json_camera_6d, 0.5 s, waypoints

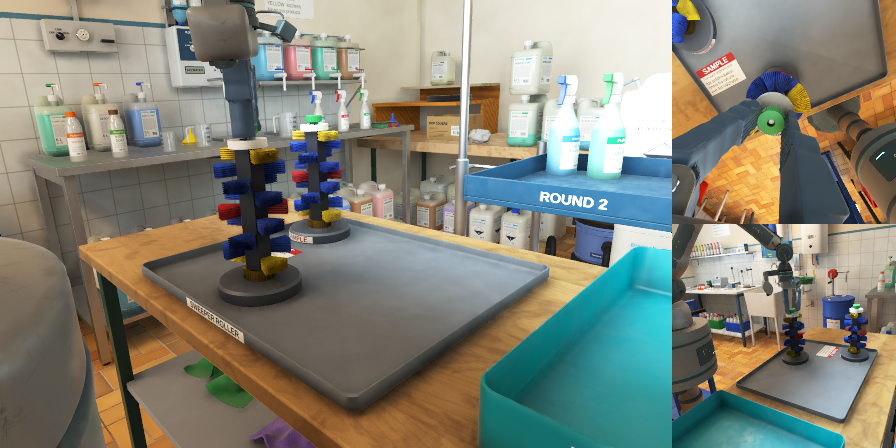R -132 -136 648, 5 96 28, 2 28 -96, 31. Camera 303, -4 -96 -28
{"arm": {"position": [-0.132, -0.136, 0.648], "rotation": [0.998, -0.055, 0.005, 0.020, 0.277, -0.961], "gripper": 0.031}}

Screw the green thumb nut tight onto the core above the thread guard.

{"arm": {"position": [-0.147, -0.139, 0.656], "rotation": [0.443, 0.236, -0.865, -0.896, 0.161, -0.415], "gripper": 0.000}}
